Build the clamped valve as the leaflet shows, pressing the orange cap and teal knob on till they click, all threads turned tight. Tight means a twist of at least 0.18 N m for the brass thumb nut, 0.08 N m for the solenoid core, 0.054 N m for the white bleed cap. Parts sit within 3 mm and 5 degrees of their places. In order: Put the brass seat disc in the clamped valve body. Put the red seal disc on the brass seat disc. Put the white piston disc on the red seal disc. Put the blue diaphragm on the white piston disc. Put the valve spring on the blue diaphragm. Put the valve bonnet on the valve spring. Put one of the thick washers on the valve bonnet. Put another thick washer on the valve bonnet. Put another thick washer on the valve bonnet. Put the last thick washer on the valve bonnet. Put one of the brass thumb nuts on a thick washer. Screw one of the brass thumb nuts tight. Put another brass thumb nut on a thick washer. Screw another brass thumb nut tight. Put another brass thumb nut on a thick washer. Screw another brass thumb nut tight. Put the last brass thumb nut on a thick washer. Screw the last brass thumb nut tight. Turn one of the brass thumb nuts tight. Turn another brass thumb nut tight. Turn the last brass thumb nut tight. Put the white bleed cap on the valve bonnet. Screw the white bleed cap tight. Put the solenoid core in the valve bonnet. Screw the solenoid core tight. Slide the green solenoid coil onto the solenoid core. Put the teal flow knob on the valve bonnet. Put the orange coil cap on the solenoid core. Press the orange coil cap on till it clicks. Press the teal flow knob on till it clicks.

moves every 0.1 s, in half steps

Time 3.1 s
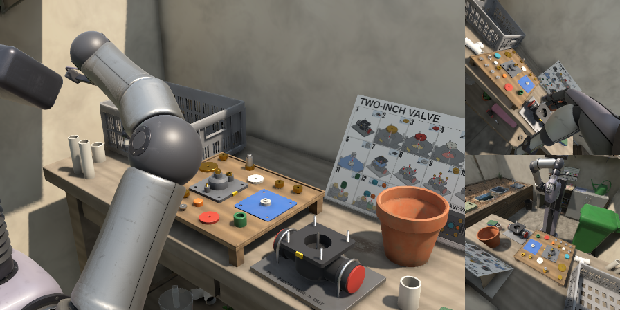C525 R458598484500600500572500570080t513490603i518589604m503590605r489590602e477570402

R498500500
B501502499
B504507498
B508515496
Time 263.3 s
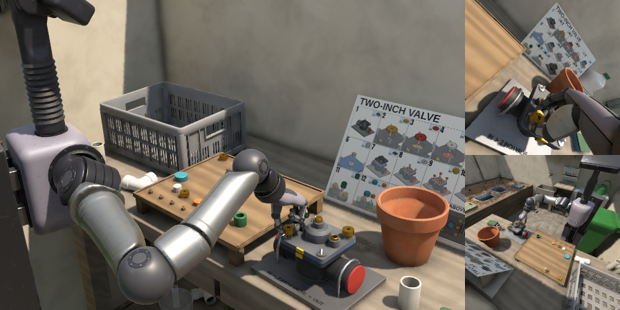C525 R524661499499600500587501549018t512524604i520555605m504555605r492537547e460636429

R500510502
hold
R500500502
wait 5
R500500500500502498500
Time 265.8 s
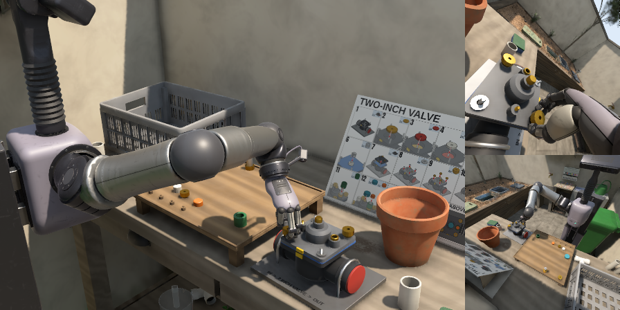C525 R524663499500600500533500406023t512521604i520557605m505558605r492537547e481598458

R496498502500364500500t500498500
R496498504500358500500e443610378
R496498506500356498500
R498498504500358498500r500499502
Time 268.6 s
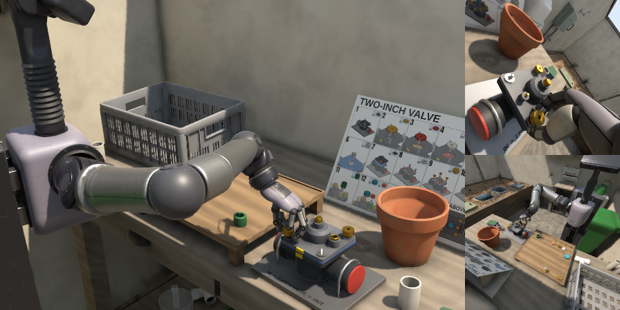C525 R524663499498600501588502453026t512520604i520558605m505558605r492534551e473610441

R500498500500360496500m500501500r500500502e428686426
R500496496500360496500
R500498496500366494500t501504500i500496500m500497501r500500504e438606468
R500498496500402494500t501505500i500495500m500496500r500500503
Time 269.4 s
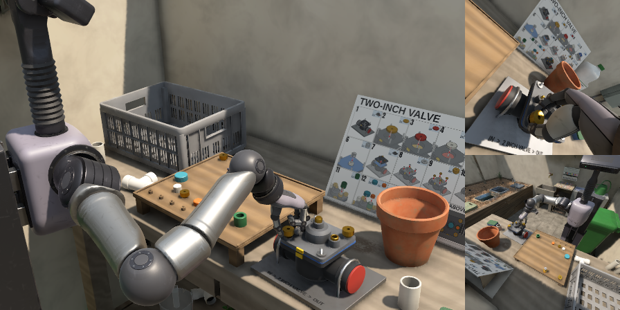C525 R524663499499600500594501533020t512522605i520555605m505556605r492534555e461636430

R500498502500632500500t502519494i499492498m499492497r500500497
R500498502500640498500t503519494i498490498m499490497
R502498502500642498500t503518494i498490497r500500498
R502498502498644498500r500500498
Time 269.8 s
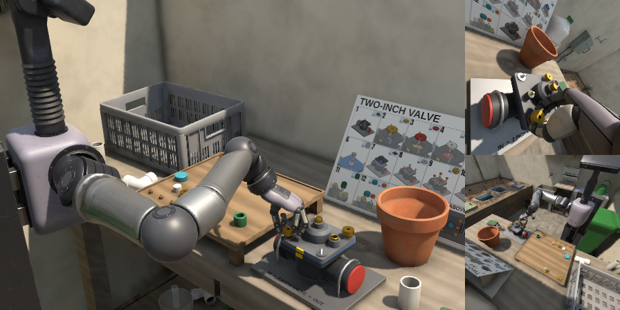C525 R524663499499600500593502464018t512524604i520555605m505555605r492534552e472619437

R500498502498644498500r500500498
R500498502498644498500e557412614
R500498502498636498500t502515496i499493498m500494498r500500499e541418611
R500498502498602498500t501505499i500498500m500498500e525432588
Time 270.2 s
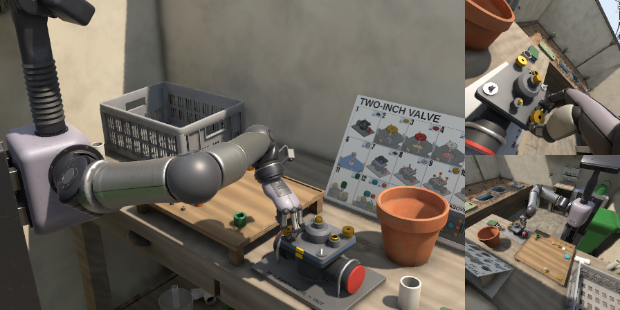C525 R524663499499600501551501414018t512524604i520554605m505555605r492534550e481603454

R500498502498556498500t500499500i500501500m500501500r500500501e507448555
R498498502500486498500t500498500i500502500m500502500
R498498500500424500500t501497500i500503500m500503500
R496498500502382500500i500503500m500502500
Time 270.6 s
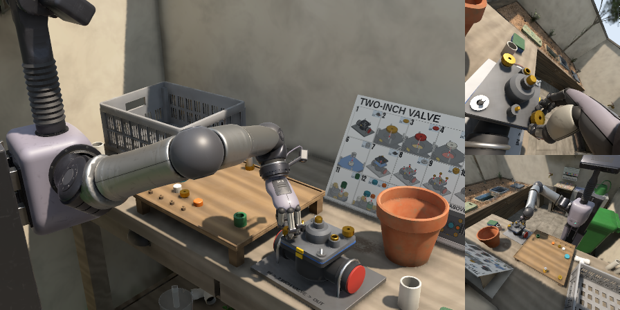C525 R524663499500600500533500406023t512521605i520556605m504557605r492534551e481597458

R496498500500364500500t500498500i500502500
R496498504500358498500e445616376
R496498506500356498500e441666382
R498498506500358498500r500500501
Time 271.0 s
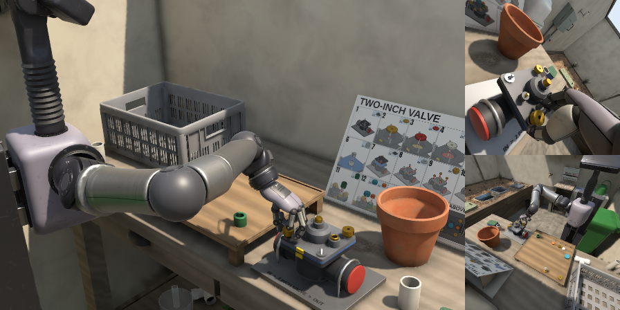C525 R524663499498600501588502452026t512519605i520558605m505559605r492534551e473611441

R500498500500358496500i500501500m500501500r500500503e424678423
R500498498500358496500m501501500r500500503
R500498496498366496500r500500503
R500496496500402494500
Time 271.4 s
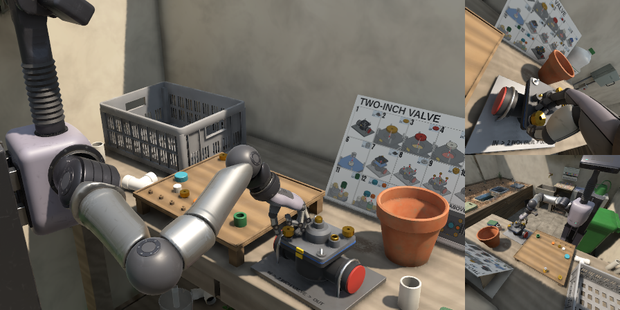C525 R524663499498600500597502525027t512519605i520559605m505559605r492534554e463635430

R502498498500442496500
hold
hold
hold
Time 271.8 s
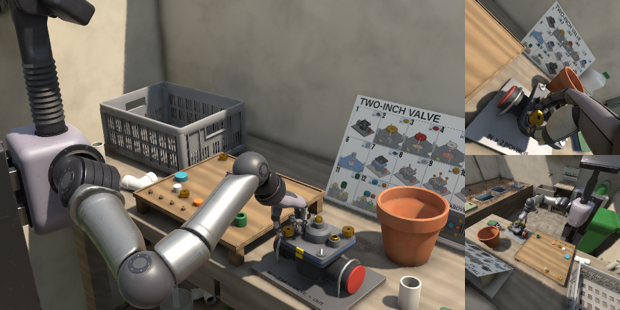C525 R524662499500600500587500549027t512519605i520559605m505559605r492534555e460638430

hold
R498498502500502500500t500505500i500496500m500496500
R498498502500510500500m500495500
R498500502498544500500t500505500i500496500m500495500
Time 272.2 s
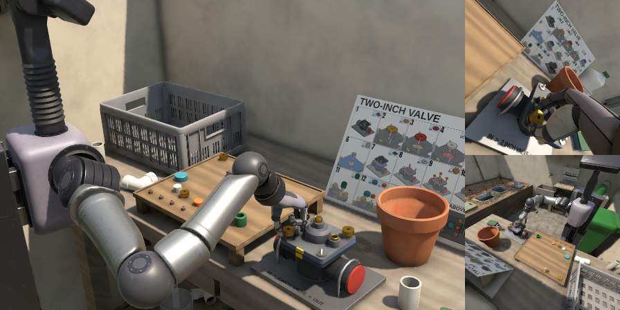C525 R524662499500600501588500547022t512522605i520556605m505556606r492534555e460638429

R498500504498582500500t501502499i499500500m500499499
R498500504498614500500t501509497i499497499m500497498r500500499
R500498504500632500500t502516495i499493498m499493497r500500497
R500498502500638498500t503519494i499491497m499490496
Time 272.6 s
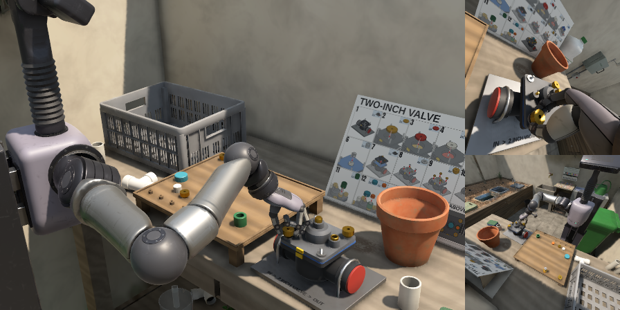C525 R524663499498600500600502491019t511524604i520556605m505556605r492534553e466629432

R502496502500642498500t503517495
R502496502498644498500t503518495i498491498r500500498
R502496502498644498500t503518494r500500498
R500498504498644498500m500492497r500500498e555404616
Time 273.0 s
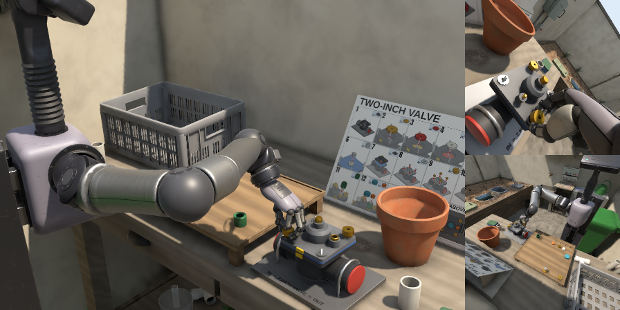C525 R524663499498600500566501425018t512524604i520555605m505554604r492534551e477609446

R500498504498636498500t502514496i499494498m500494498e539408617
R500496502498602498500t501505499i500498499m500498499r500500501e521424591
R500496502498556498500t500499500i500501500m500501500e504444558
R500496500500486498500t500498500i500502500m500502500
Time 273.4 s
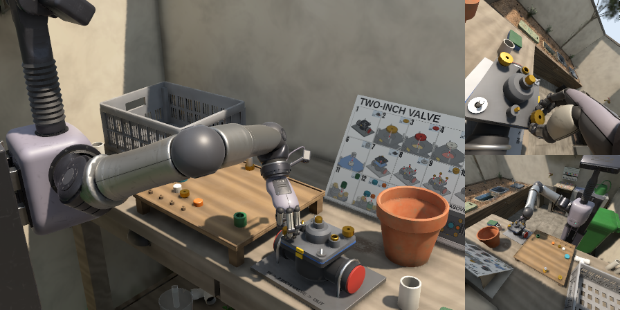C525 R524663499499600500521500402021t511523604i520556605m505557605r492534551e482597461

R498498500500426498500t501497500i500503500m500502500
R498498500502384498500
R496498500500364498500i500501500
R496498504500358500500t500499500e446614371
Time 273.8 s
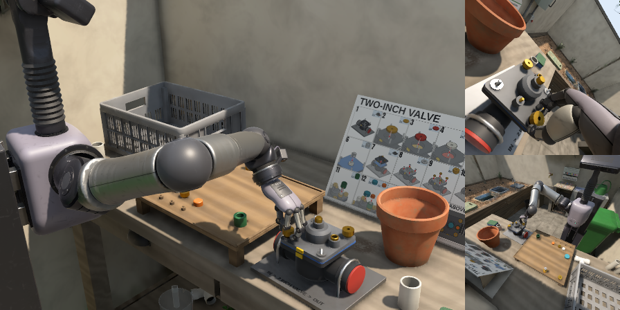C525 R524663498499600501571501429026t512519604i520559605m505558605r492534552e477598451

R496498508500356498500e443676374
R498500508500356498500e438706394
R500498500500358496500r500500502e427692421
R498496496498360496500
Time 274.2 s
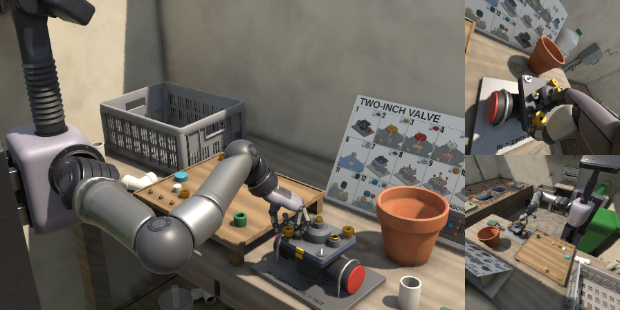C525 R524663500498600501600502498026t512520604i520558605m505558605r492534552e468625434

R498496494498368496500t501504500i500497500m501496500r500500504
R500498494500404496500t501505500i500496500m501501500
R502498498500452496500i500496500
R500500500500518498500t500502500i500499500m500499500
